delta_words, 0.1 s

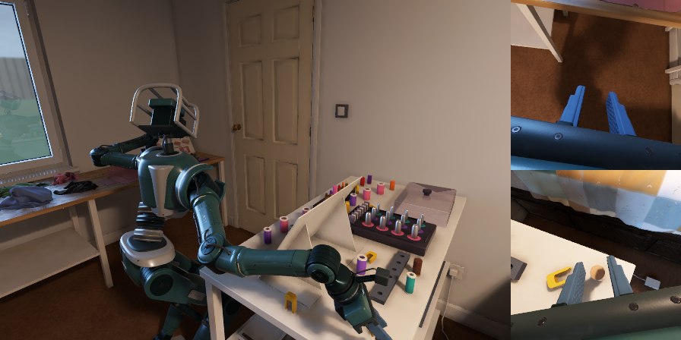R 260 523 477, 63 77 -9, -14 0 -99, 33. L -678 464 1684, -33 86 38, 75 0 66, 33. Base. Camera 603, -1 30 96, 100 3 0

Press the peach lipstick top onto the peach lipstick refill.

R left 1 down 14 away 2 tipaway 0 L right 0 B500500500
